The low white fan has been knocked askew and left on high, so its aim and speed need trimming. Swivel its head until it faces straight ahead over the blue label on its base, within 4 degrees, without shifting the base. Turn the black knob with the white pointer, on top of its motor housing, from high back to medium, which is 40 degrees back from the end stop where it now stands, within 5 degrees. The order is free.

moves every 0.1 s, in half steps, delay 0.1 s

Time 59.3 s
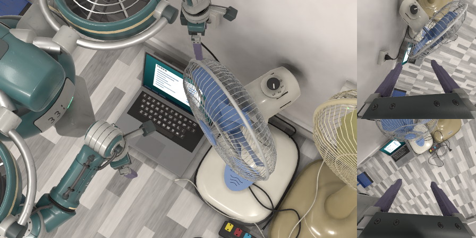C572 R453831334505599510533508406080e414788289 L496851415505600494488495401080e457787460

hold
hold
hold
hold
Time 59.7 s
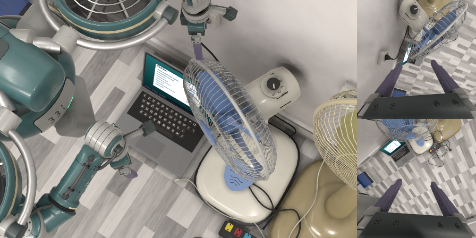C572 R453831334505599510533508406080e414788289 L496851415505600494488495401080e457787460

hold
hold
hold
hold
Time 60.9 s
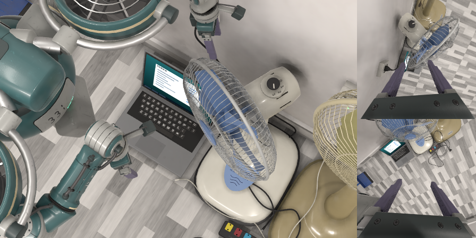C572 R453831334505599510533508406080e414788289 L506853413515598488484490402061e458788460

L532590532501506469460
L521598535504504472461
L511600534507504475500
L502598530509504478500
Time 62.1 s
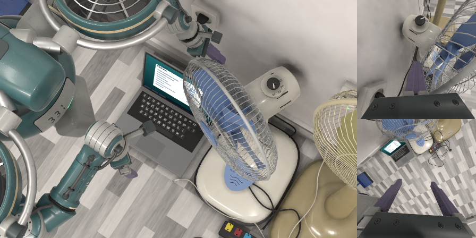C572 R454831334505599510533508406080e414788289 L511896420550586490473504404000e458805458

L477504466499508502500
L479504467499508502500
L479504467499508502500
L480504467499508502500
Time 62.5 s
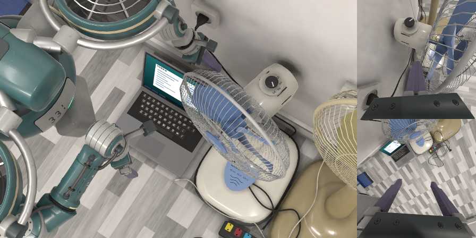C572 R454831334505599510533508406080e414788289 L508895414550586487468504405000e458807457

L481504465499508502500
L483504466499508504500
L486504477
L488504490
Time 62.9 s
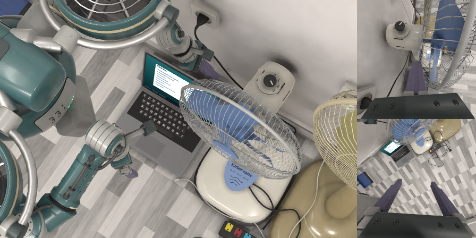C572 R454831334505599510533508406080e414788289 L506896407549586485463505407000e458810456

hold
hold
hold
hold
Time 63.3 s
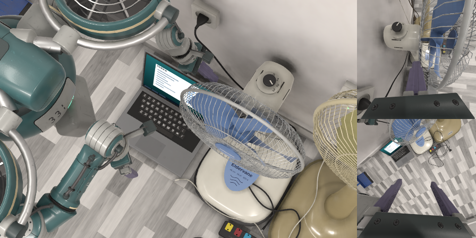C572 R454831334505599510533508406080e414788289 L505896406549586484463504407000e458810456

hold
hold
hold
hold
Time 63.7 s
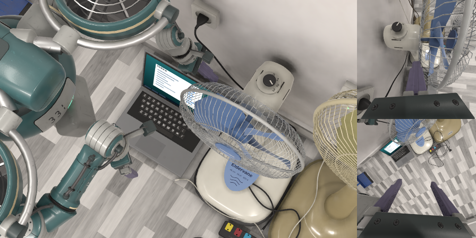C572 R454831334505599510533508406080e414788289 L505896406549586484463504407000e458810456

hold
hold
hold
hold
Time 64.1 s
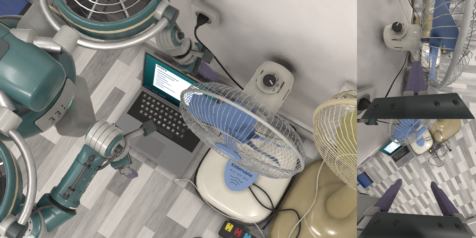C572 R454831334505599510533508406080e414788289 L505896406549586484463504407000e458810456

hold
hold
hold
hold
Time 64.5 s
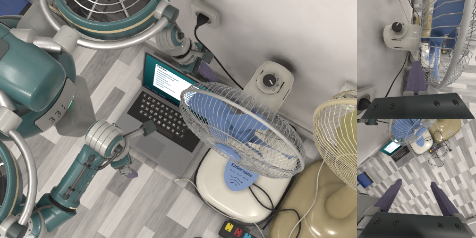C572 R454831334505599510533508406080e414788289 L505896406549586484463504407000e458810456

hold
hold
hold
hold
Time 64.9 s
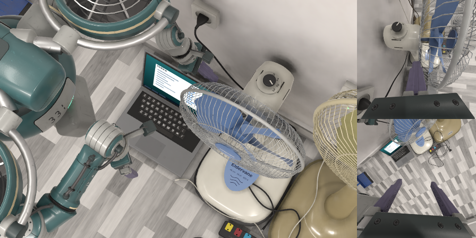C572 R454831334505599510533508406080e414788289 L505896406549586484463504407000e458810456

hold
hold
hold
hold
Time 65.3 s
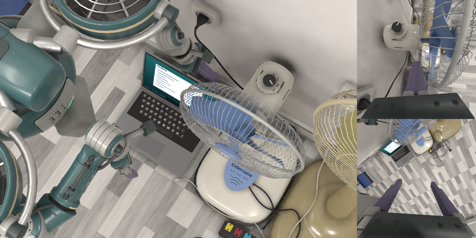C572 R454831334505599510533508406080e414788289 L505896406549586484463504407000e458810456

hold
hold
hold
hold
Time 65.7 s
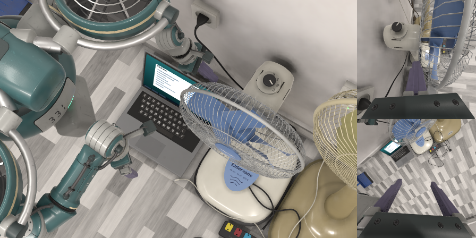C572 R454831334505599510533508406080e414788289 L505896406549586484463504407000e458810456

hold
hold
hold
hold
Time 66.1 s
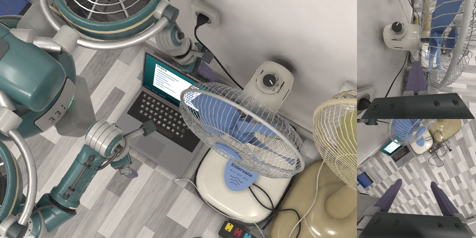C572 R454831334505599510533508406080e414788289 L505896406549586484463504407000e458810456

hold
hold
hold
hold
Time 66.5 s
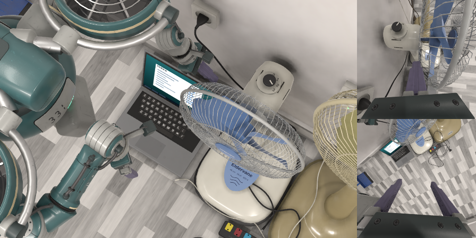C572 R454831334505599510533508406080e414788289 L505896406549586484463504407000e458810456

hold
hold
hold
hold
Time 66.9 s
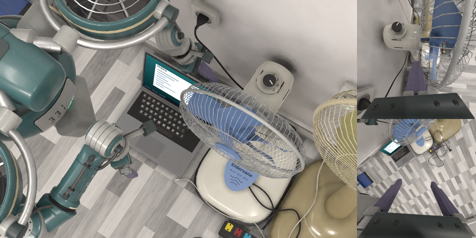C572 R454831334505599510533508406080e414788289 L505896406549586484463504407000e458810456

hold
hold
hold
hold
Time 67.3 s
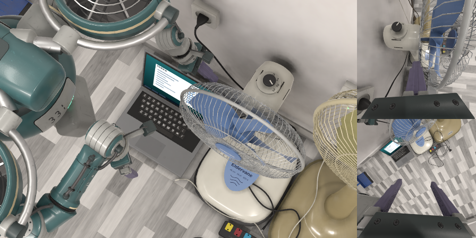C572 R454831334505599510533508406080e414788289 L505896406549586484463504407000e458810456

hold
hold
hold
hold
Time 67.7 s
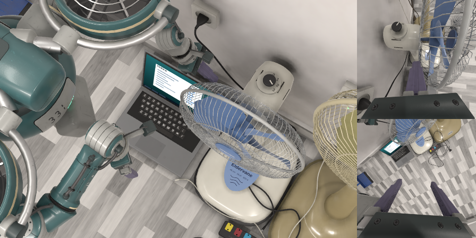C572 R454831334505599510533508406080e414788289 L505896406549586484463504407000e458810456

hold
hold
hold
hold
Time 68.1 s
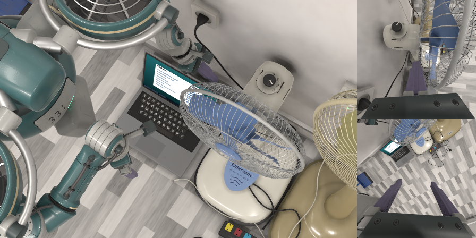C572 R454831334505599510533508406080e414788289 L505896406549586484463504407000e458810456

hold
hold
L504494509
L519484520500500500540
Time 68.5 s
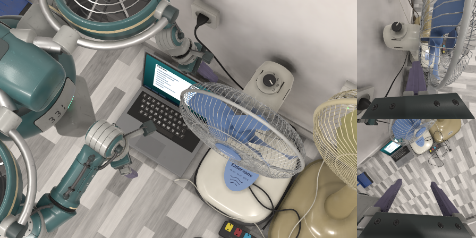C572 R454831334505599510533508406080e414788289 L505896406549586484463504407000e458810456

L543474523501500498540
L561472514501502498540
L570474504501502496540
L571480498499502496540
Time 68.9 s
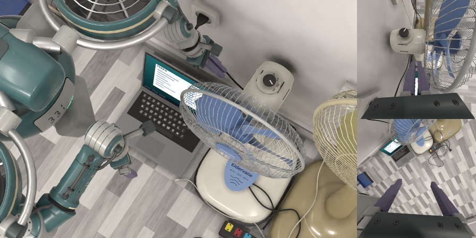C572 R453831334505599510533508406080e414788289 L513891410549586484462505408009e459806456

L573488494499502496540
L573494492501500496533
L573506492502500494500
L569516493502502494500
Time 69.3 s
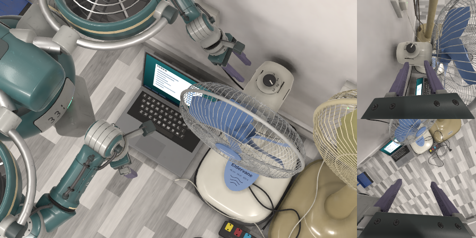C572 R453831334505599510533508406080e414788289 L528889409551584484462506408045e463810452

L559530497
L551540496501500496500
L534542497501500496500
L520536497
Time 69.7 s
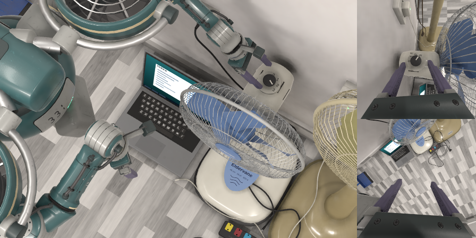C572 R453831334505599510533508406080e414788289 L541894407553583484461507408060e467818441

L512532501
L510528501501500498500
L506518500
hold
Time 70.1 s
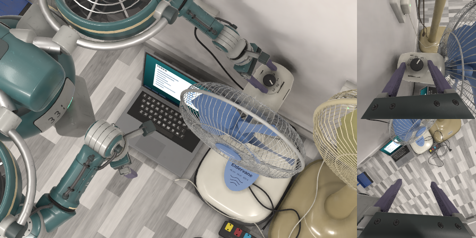C572 R453831334505599510533508406080e414788289 L545900407554583484461508408060e468822434

hold
hold
hold
hold
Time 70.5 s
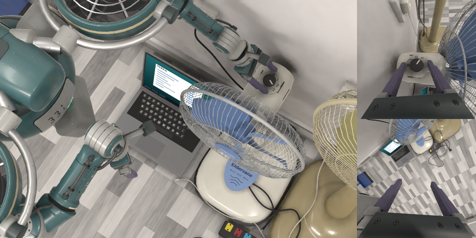C572 R453831334505599510533508406080e414788289 L545902407554582484461508408060e468823433

hold
hold
hold
hold
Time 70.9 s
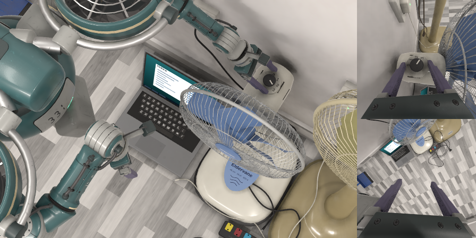C572 R453831334505599510533508406080e414788289 L545902407554582484461508408060e468823433

hold
hold
hold
hold
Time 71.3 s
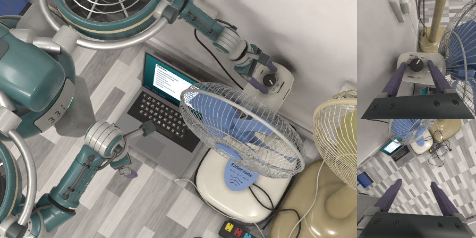C572 R453831334505599510533508406080e414788289 L545902407554582484461508408060e468823433

hold
hold
hold
hold
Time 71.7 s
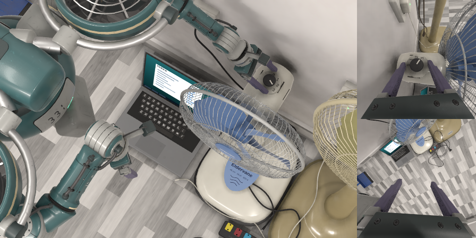C572 R453831334505599510533508406080e414788289 L545902407554582484461508408060e468823433

hold
hold
hold
hold
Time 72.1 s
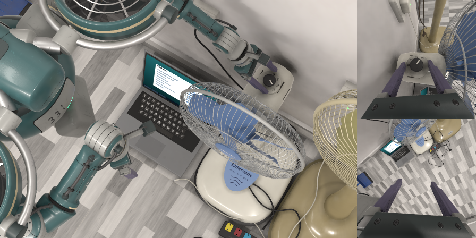C572 R453831334505599510533508406080e414788289 L545902407554582484461508408060e468823433

L500500500500500500497
L500500500500500500496
hold
hold
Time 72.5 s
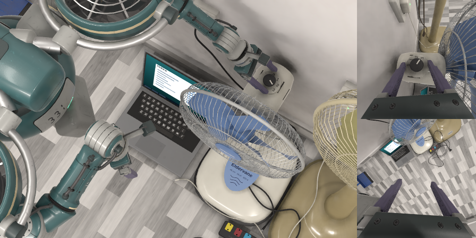C572 R453831334505599510533508406080e414788289 L545902407554582484461508408060e468823433

hold
L500500500500500500497
hold
L500500500500500500497
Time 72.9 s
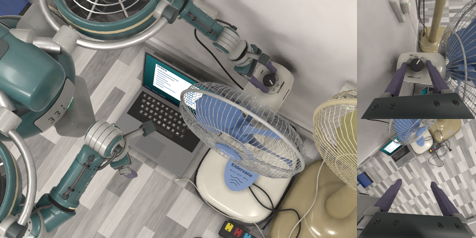C572 R453831334505599510533508406080e414788289 L545902407554582484461508408053e468823433

hold
L500500500500500500497
hold
L500500500500500500497
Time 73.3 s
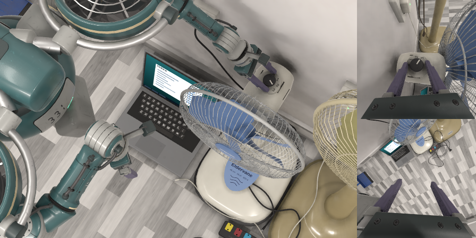C572 R453831334505599510533508406080e414788289 L545902407554582484461508408047e468823433

hold
L500500500500500500497
hold
L500500500500500500497
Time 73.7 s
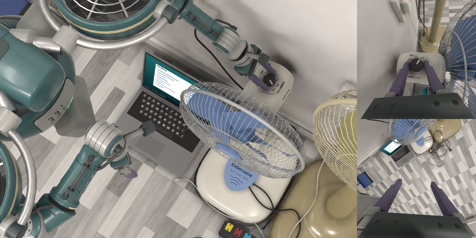C572 R453831334505599510533508406080e414788289 L545902407554582484461508408041e468823433

hold
L500500500500500500497
hold
hold
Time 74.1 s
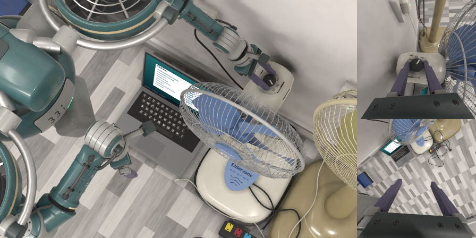C572 R453831334505599510533508406080e414788289 L545902407554582484461508408038e468823433

L500500500500498500500
L500500500498492501500
L500500500496484501500
L499500502496476501500
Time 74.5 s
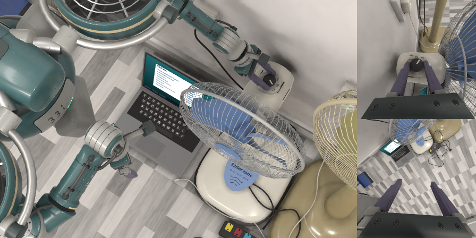C572 R453831334505599510533508406080e414788289 L545902407554582485463507407038e468823433

L499500502493472502500
L499500502491470502500
L499500502491468502500
L499498502491468502500
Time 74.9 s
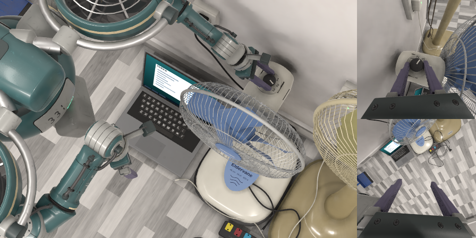C572 R453831333505599510533508406080e414788289 L545902407556582491478504402038e468824432

L499498502492470500500
L499498502492468500500
L499500502492468500500
L499500502492470500500
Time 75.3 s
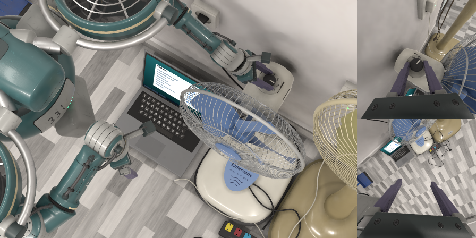C572 R453831334505599510533508406080e414788289 L545902407557582501504498400038e468826430

L499500502492470500500
L499500502492474500500
L499500502494480500500
L499500502496490501500
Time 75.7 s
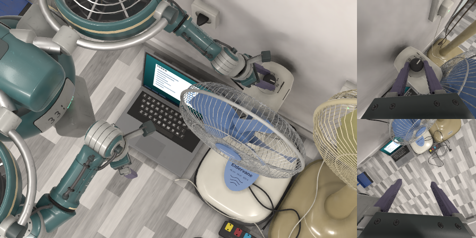C572 R453831333505599510533508406080e414788289 L545902407556582509524494403038e468827426

L499500502498496499500
hold
hold
hold
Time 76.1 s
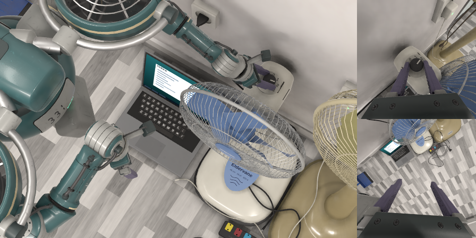C572 R453831333505599510533508406080e414788289 L545902407556582511531492405037e468828425

hold
hold
hold
hold
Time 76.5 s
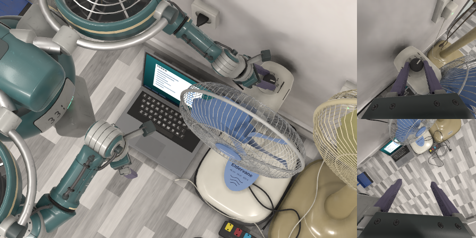C572 R453831333505599510533508406080e414788289 L545902407556582511531492405037e468828425

hold
hold
hold
hold
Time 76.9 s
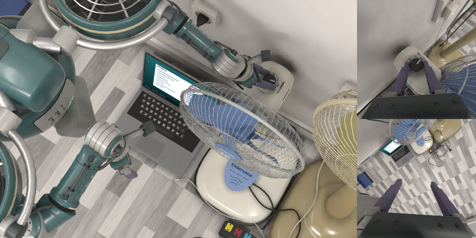C572 R453831333505599510533508406080e414788289 L545902407556582511531492405037e468828425

hold
hold
hold
hold
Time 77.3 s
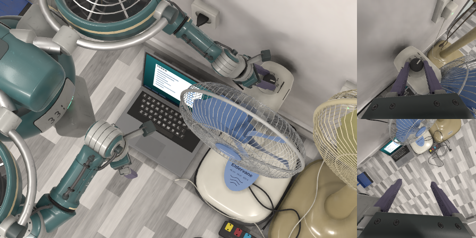C572 R453831333505599510533508406080e414788289 L545902407556582511531492405037e468828425

hold
hold
hold
hold
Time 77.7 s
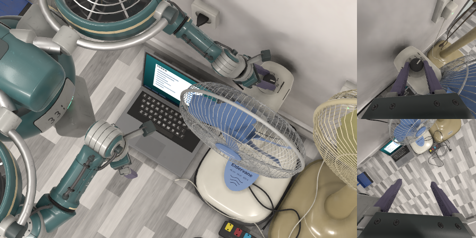C572 R453831333505599510533508406080e414788289 L545902407556582511531492405037e468828425

hold
hold
hold
hold
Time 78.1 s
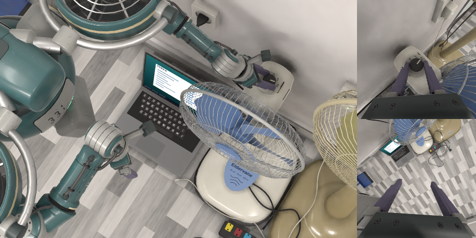C572 R453831333505599510533508406080e414788289 L545902407556582511531492405037e468828425

hold
hold
hold
hold
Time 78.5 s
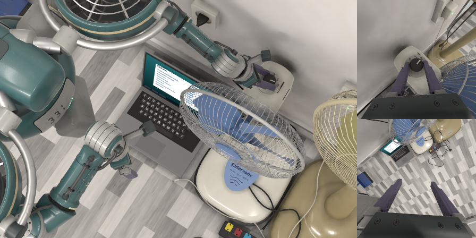C572 R453831333505599510533508406080e414788289 L545902407556582511531492405037e468828425

hold
hold
hold
L499500502500500500523
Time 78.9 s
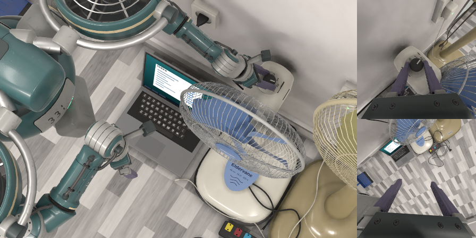C572 R453831333505599510533508406080e414788289 L545902407556582511531492405037e468828425

hold
hold
hold
hold
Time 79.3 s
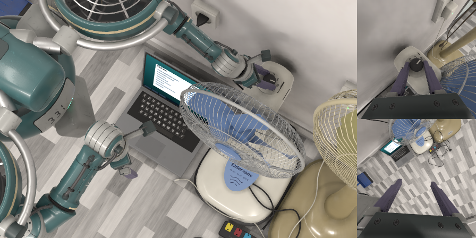C572 R453831333505599510533508406080e414788289 L545902408556582511531492405039e468828425

hold
hold
hold
L500492500
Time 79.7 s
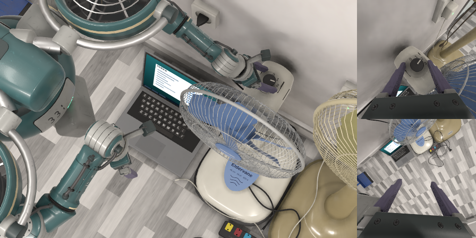C572 R453831334505599510533508406080e414788289 L545902408556582511531492405060e468828425

L496474499
L495452503500500500520
L500430508
L510416515
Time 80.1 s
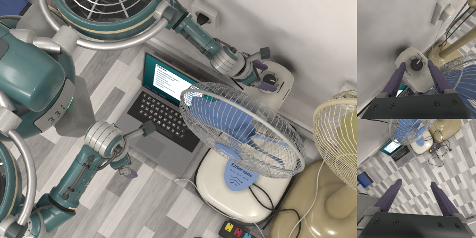C572 R453831334505599510533508406080e414788289 L544896408556582511531492405060e468826429

L520412523
L528418527
L526440524
L520462516
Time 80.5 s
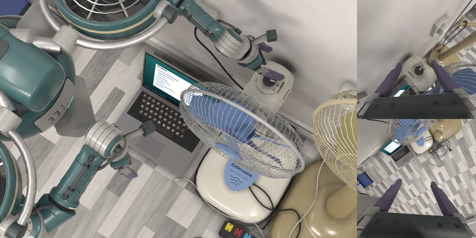C572 R453831334505599510533508406080e414788289 L547881411556582511531492405080e469818437

L510482507
hold
L500500500
hold
